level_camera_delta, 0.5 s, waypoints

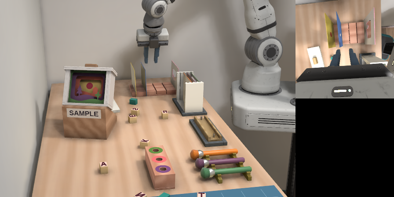R 9 408 1577, -6 94 33, 99 0 15, 26. Camera 1364, 0 34 94, 100 1 0

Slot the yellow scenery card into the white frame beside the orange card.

R435518557500500500500
